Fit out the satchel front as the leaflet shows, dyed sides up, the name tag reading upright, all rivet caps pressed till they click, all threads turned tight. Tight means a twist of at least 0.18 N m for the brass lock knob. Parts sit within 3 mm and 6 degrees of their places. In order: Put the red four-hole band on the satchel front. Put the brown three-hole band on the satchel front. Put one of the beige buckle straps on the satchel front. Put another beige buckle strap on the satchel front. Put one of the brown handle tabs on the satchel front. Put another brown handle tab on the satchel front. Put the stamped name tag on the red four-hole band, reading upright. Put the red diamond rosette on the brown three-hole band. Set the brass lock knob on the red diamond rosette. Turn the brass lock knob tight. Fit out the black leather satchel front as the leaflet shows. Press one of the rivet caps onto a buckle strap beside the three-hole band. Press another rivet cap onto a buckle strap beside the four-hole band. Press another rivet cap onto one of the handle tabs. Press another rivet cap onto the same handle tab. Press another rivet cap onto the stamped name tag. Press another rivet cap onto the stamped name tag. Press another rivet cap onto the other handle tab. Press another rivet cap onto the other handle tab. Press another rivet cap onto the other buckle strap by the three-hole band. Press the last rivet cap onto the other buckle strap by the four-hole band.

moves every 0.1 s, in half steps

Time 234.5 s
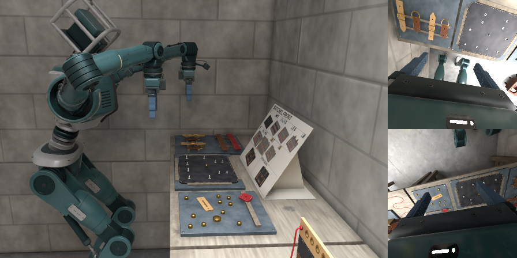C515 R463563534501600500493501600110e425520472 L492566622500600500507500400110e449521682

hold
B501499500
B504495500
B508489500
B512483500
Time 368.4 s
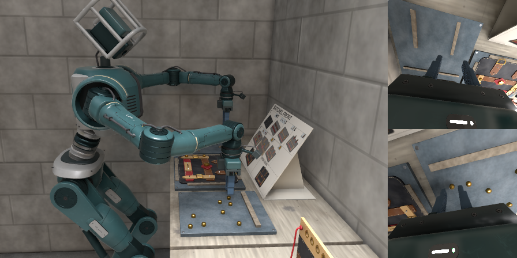C515 R531624507501600500508500400028e475566457 L538603648500600500506500400048e471547680

R500502500
hold
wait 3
R498514501
R498526501
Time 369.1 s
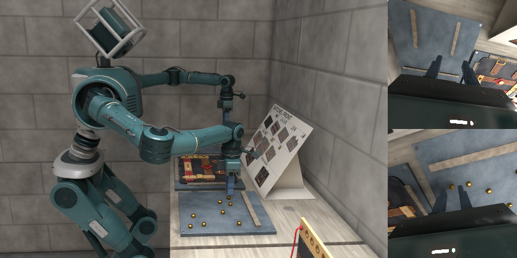C515 R531625507501600500508500400028e475567457 L538603648500600500506500400048e471547680

R498530501
R500524500
R500514500
R500506500
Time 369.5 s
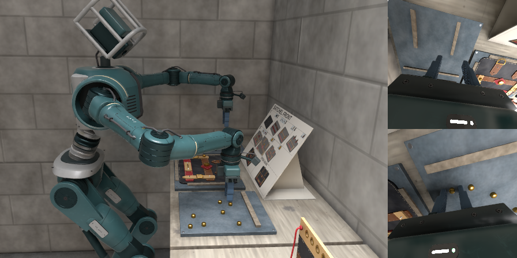C515 R531630507501600500508500400028e475569458 L538603647500600500506500400048e471547680

hold
hold
R500498500500500500479
hold
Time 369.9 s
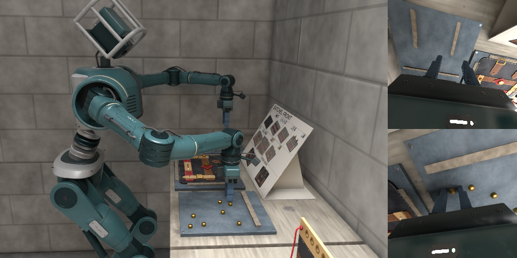C515 R531630507501600500508500400023e475569458 L538603647500600500506500400048e471547680

hold
hold
R500498500
R500480500
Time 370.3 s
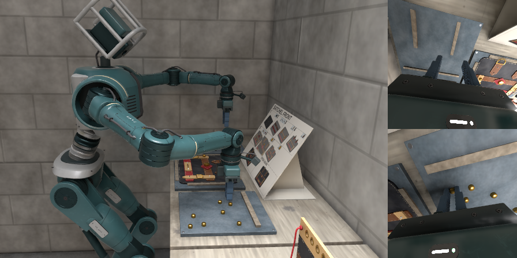C515 R531630507501600500508500400013e475569458 L538603647500600500506500400048e471547680

R500460507
R501450533
R500454566
R500472595
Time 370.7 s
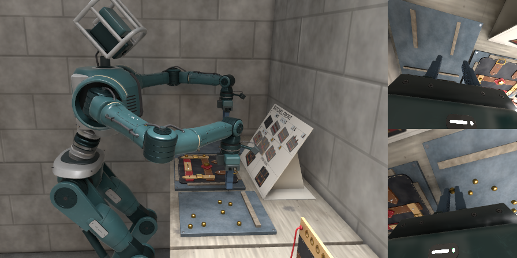C515 R531621514501600500508500400013e479566460 L538603647500600500506500400048e471547680

R501490614
R500500622
R501500624
R501500624
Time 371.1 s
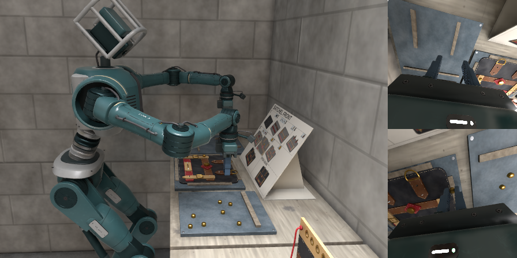C515 R531620539501600499508499400012e490568477 L538603648500600500506500400048e471547680

R501500624
R500500622
R500500622
R502500621
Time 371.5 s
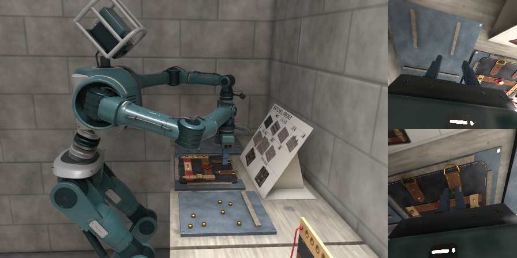C515 R532620565500600499507499400012e497569499 L538603647500600500506500400048e471547680

R502500618
R500502605
R501504585
R501508550
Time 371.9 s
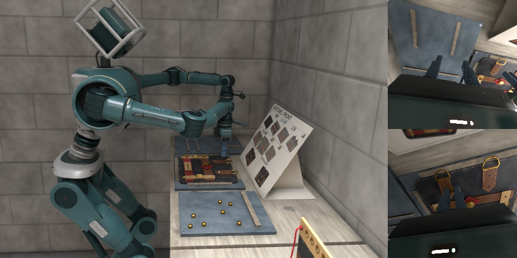C515 R532620588500600499508499400012e498568521 L538603648500600500506500400048e471547680

R500512522
R502512506
R501510502
hold
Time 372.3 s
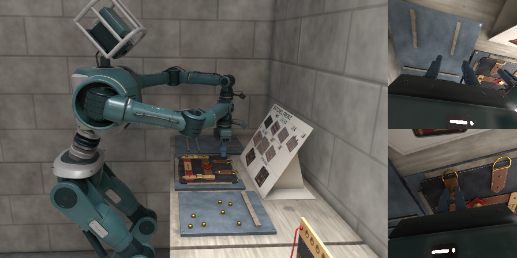C515 R532622591501600500507500400012e497568524 L538603647500600500506500400048e471547680

hold
hold
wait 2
R498506501
R497512500
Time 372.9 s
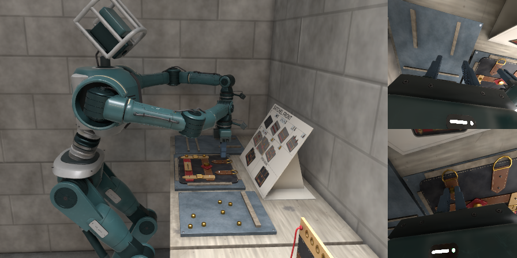C515 R532623591501600500508500400012e497569524 L538603647500600500506500400048e471547680

R497516500
R498516501
R500514503
R500510500
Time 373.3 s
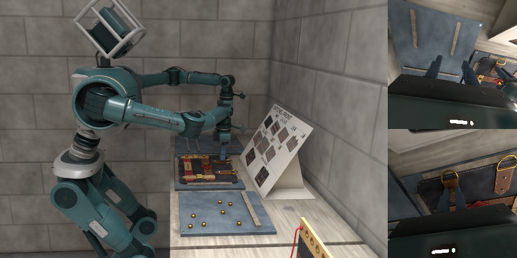C515 R532626591501600500508500400012e497570525 L538603647500600500506500400048e471547680

R500508500
R500508500
hold
hold
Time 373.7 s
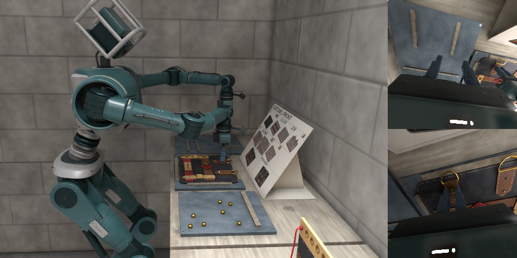C515 R532627591501600500508500400012e497571525 L538603647500600500506500400048e471547680

R500506500
R500510500
R500512500
hold
R498508501
R498504501
R498500501
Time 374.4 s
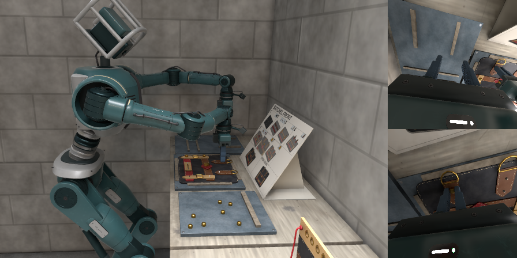C515 R532628591501600500508500400012e497571525 L538603647500600500506500400048e471547680

R498496501
hold
hold
hold
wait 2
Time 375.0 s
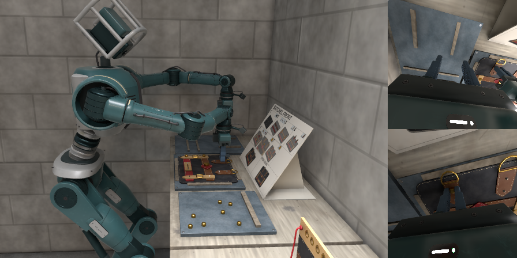C515 R532628591501600500508500400012e497571525 L538603648500600500506500400048e471547680

R500498500500500500511
hold
hold
hold
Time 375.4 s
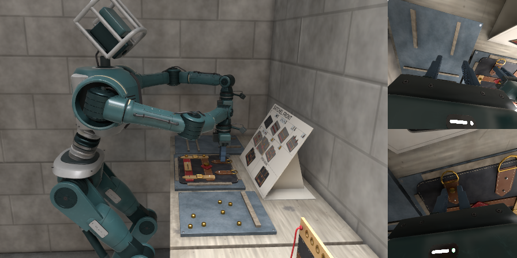C515 R532627591501600500508500400023e497571525 L538603647500600500506500400048e471547680

R499488498
R499468496
R498458470
R496468427
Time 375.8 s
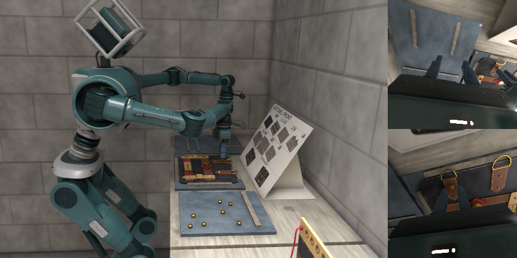C515 R532622589501600500508500400023e498568522 L538603648500600500506500400048e471547680

R490484392500500500504
R489494376
R488500372
R489502369
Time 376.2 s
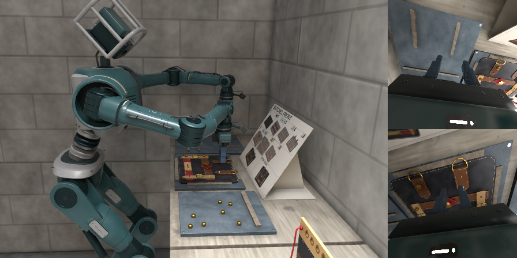C515 R529619564502600500508500400027e497569496 L538603647500600500506500400048e471547680

R487502370
R487502370
R488502372
R489500369
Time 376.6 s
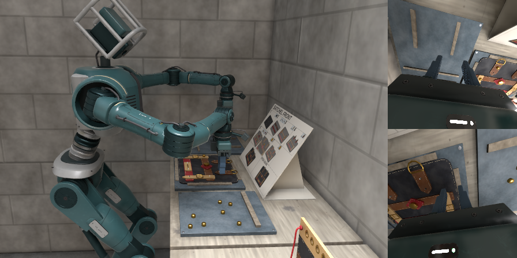C515 R526620537502600500508500400027e487568473 L538603648500600500506500400048e471547680

R489500369
R488502372
R490504380
R491508396
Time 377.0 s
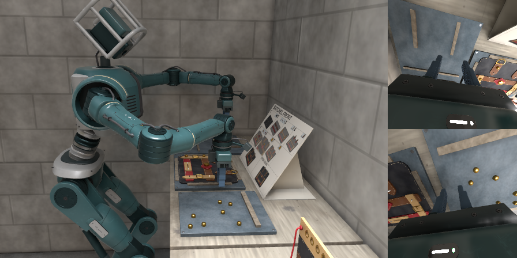C515 R524620510501600500508500400027e473565455 L538603647500600500506500400048e471547680

R494516426
R497520461
R500518486
R500514497
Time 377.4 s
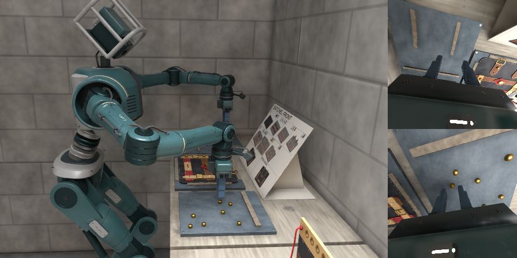C515 R523623499501600500508500400027e467565450 L538603648500600500506500400048e471547680

hold
hold
R500500500
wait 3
R498514501
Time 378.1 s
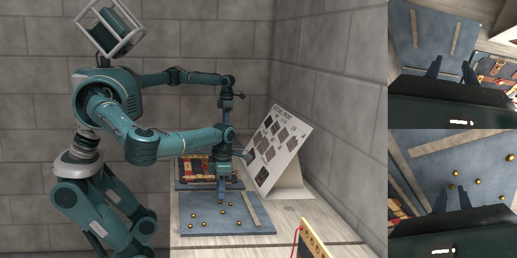C515 R523624499501600500508500400027e467565450 L538603647500600500506500400048e471547680

R498526501
R498530501
R500524500
R500514500
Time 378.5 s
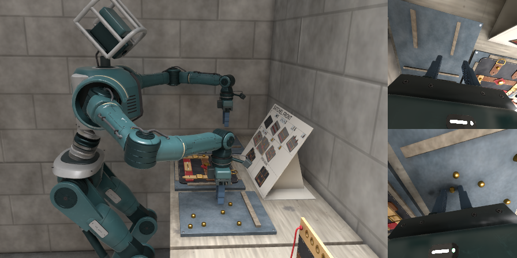C515 R523630499501600500508500400027e467567450 L538603647500600500506500400048e471547680

hold
hold
hold
R500500500500500500479
hold
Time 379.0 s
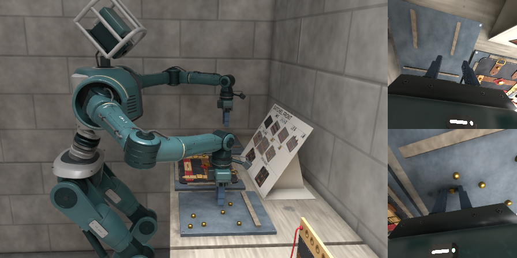C515 R523630499501600500508500400027e467567450 L538603647500600500506500400048e471547680

hold
hold
hold
hold
R500490500
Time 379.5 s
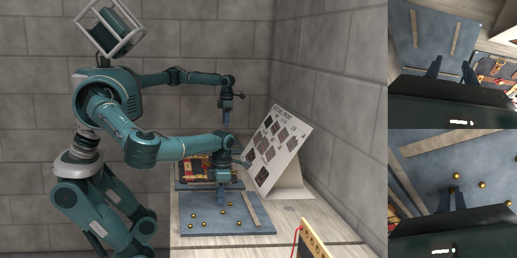C515 R523630499501600500508500400012e467567450 L538603647500600500506500400048e471547680

R500472500e503482498
R501456516
R501448543
R500458573
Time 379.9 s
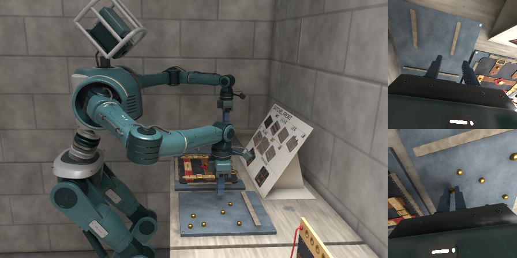C515 R523622503501600500508500400012e469564451 L538603647500600500506500400048e471547680

R501480599
R500496615
R500500619
R501500616
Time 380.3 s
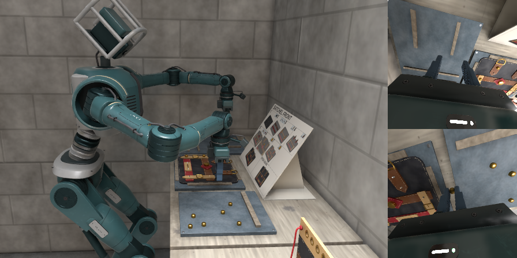C515 R523620526501600500508499400012e482567464 L538603648500600500506500400048e471547680

R502500618
R500500619
R499500618500500500500
R500500619
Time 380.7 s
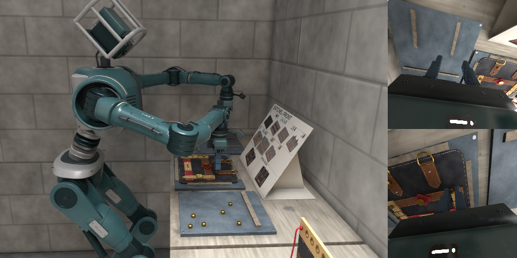C515 R523620551501600499508499400012e493570484 L538603647500600500506500400048e471547680

R502500618
R501500616
R500500615
R500500605
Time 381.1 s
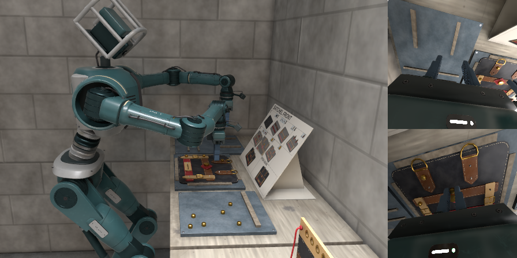C515 R524620576500600499508499400012e498570507 L538603647500600500506500400048e471547680

R501502585
R501506558
R501512529
R500514510
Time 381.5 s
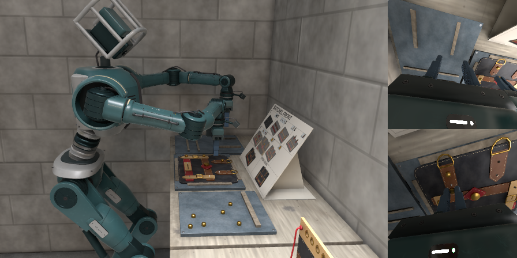C515 R524621590501600500508500400012e498569520 L538603648500600500506500400048e471547680

R501510502
R500504500
R500502500
hold
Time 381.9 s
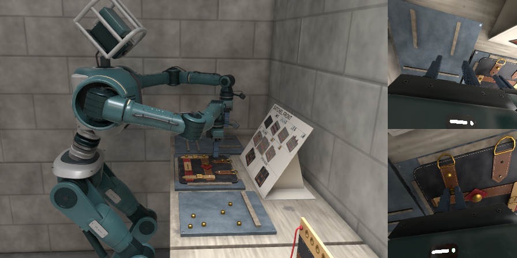C515 R524622590501600500508500400012e498570520 L538603647500600500506500400048e471547680

hold
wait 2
R500506500
R500514500
R500516503
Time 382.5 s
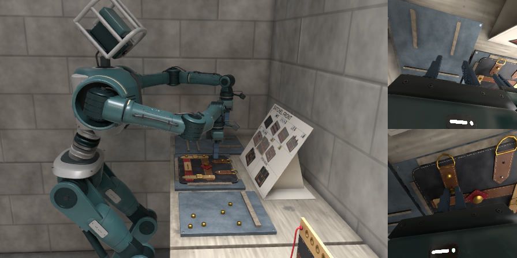C515 R524624590501600500508500400012e497570520 L538603647500600500506500400048e471547680

R500516503
R500514500
R500510497
R502508499
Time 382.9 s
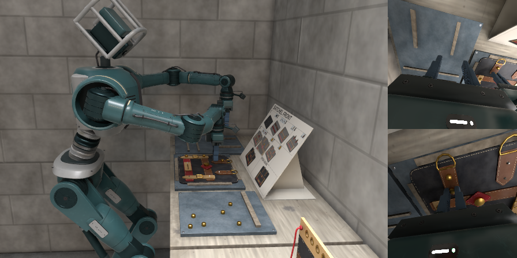C515 R524627590501600500508500400012e497572521 L538603647500600500506500400048e471547680

R500508500
hold
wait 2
R500506500
R500510500
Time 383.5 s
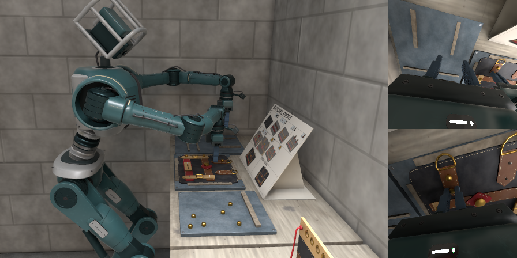C515 R524628590501600500508500400012e497572521 L538603647500600500506500400048e471547680

R500512500
R500514500
R500508500
R502504499
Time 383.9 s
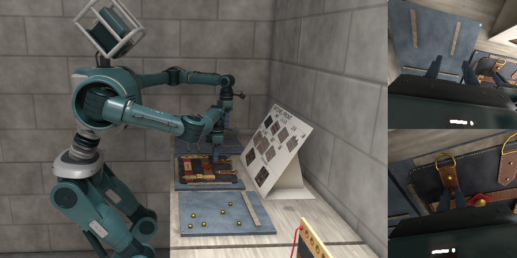C515 R524628590501600500508500400012e497572521 L538603647500600500506500400048e471547680

R502500499
R502496499
hold
hold
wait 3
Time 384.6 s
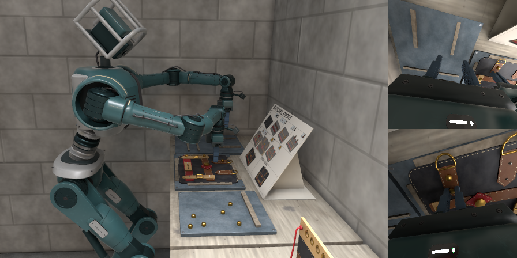C515 R524628590501600500508500400012e497572521 L538603648500600500506500400048e471547680

R498496501500500500511
hold
hold
R500502500
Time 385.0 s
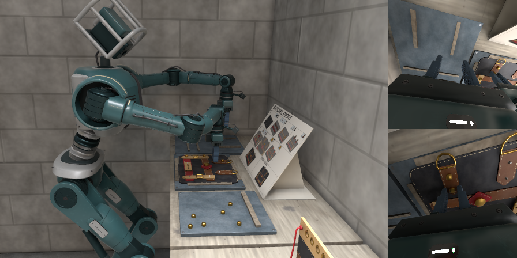C515 R524627590501600500508500400023e497572521 L538603647500600500506500400048e471547680

R502492499
R500472497
R501462477
R505466441
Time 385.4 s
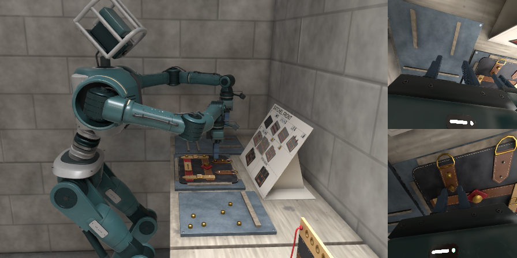C515 R524623588501600500508500400023e498570519 L538603648500600500506500400048e471547680

R508478407500500500504
R510490388
R511500383
R511502383
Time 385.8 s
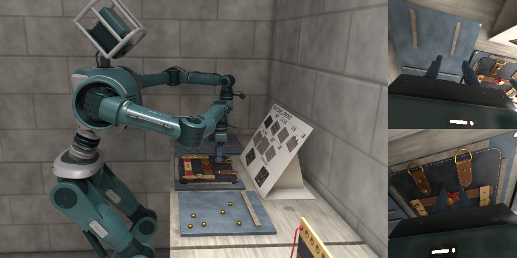C515 R526620566501600500508500400027e497569498 L538603647500600500506500400048e471547680

R511500380
R510500381
R510502381
R510502381
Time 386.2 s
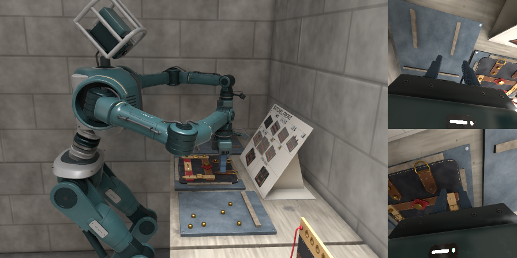C515 R528620541501600500508500400027e490568477 L538603648500600500506500400048e471547680

R510500381
R510500381
R510500381
R511500380
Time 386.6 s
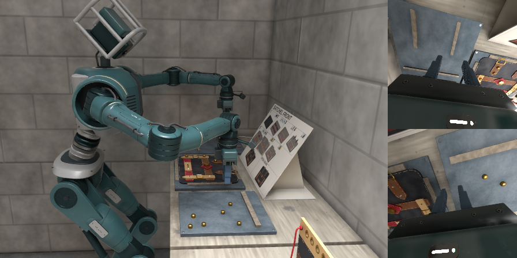C515 R530620515501600500508500400027e479566460 L538603647500600500506500400048e471547680

R510504393
R506512415
R505518445
R503520473
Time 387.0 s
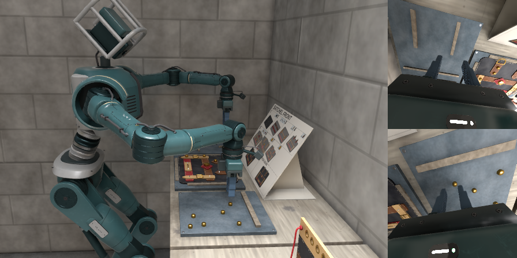C515 R531622497501600500508500400027e471565453 L538603647500600500506500400048e471547680

R501516492
R499510498
hold
R500502500
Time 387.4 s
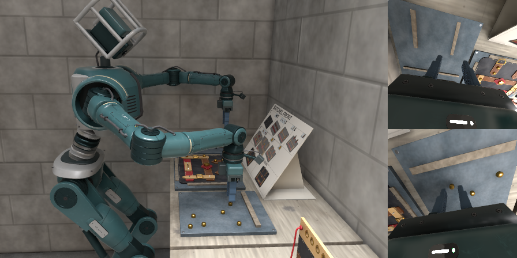C515 R531624496501600499508499400027e471565452 L538603648500600500506500400048e471547680

hold
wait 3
R500514503
R500526503
R500530503
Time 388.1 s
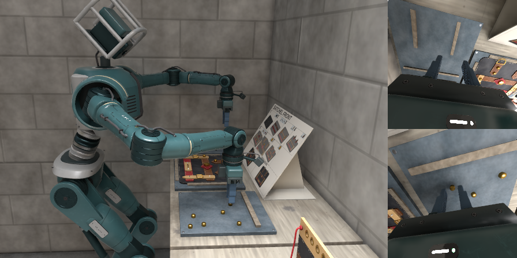C515 R531627496501600499508499400027e471566453 L538603647500600500506500400048e471547680

R498524501
R500514500
hold
hold
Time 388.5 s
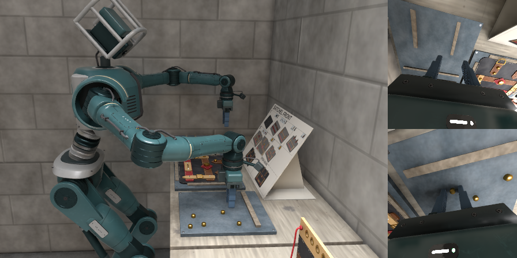C515 R531630496501600499508499400027e471568453 L538603647500600500506500400048e471547680

hold
R500500500500500500479
hold
hold
hold
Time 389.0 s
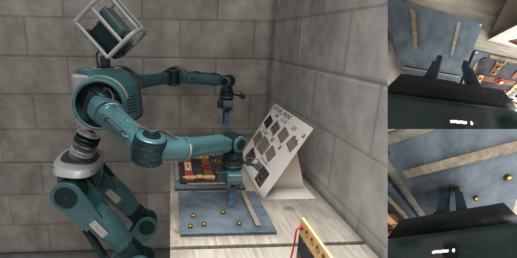C515 R531630496501600499508499400014e471568453 L538603647500600500506500400048e471547680

hold
hold
R500490500
R498472501
R493454515
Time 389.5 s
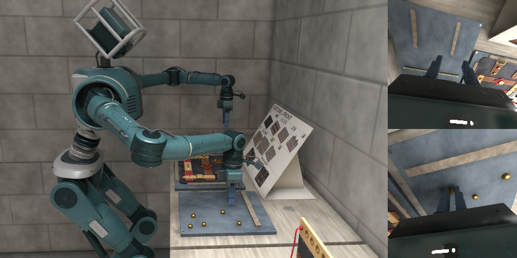C515 R531628496501600499508499400013e471567453 L538603647500600500506500400048e471547680

R483446539
R469458568e518486512
R459480592
R452496606
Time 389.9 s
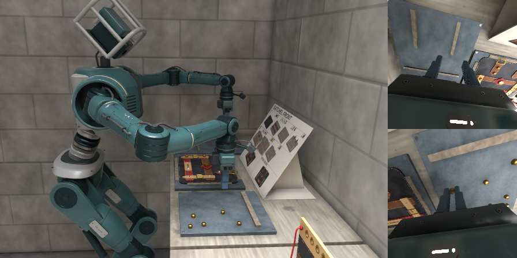C515 R525619510501600499508499400013e474564455 L538603647500600500506500400048e471547680

R450502610
R449500609
R451500608
R451500608
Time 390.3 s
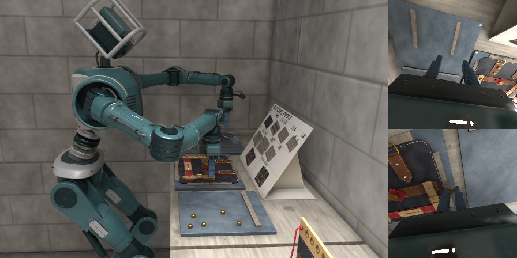C515 R515619533501600499508499400013e483568466 L538603647500600500506500400048e471547680

R449500609
R452500609
R452500609
R451500608
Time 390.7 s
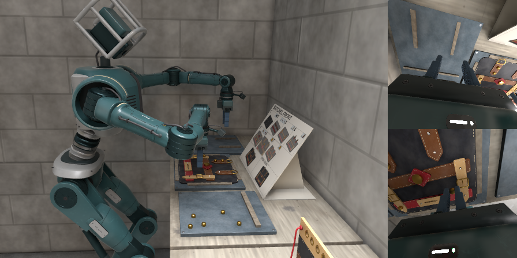C515 R505620556501600500508500400013e492572483 L538603647500600500506500400048e471547680

R451500608
R455500600500500500500
R462500582
R474502557
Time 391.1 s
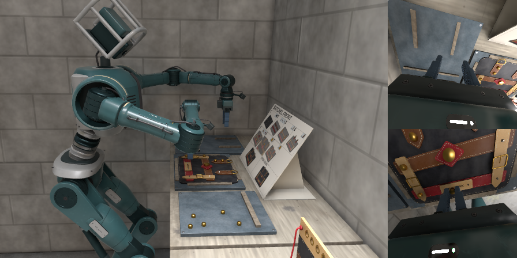C515 R495620577501600499508499400013e496574504 L538603648500600500506500400048e471547680

R486508529
R494510512
R498508504
R500506503
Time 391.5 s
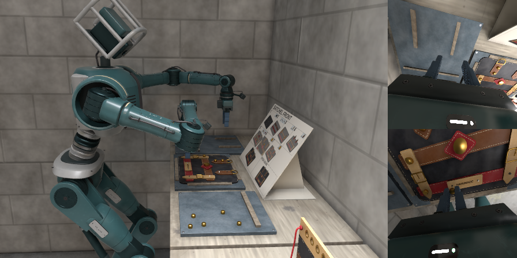C515 R494621581501600500508500400013e496575508 L538603647500600500506500400048e471547680

hold
hold
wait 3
R502506499
R502512499
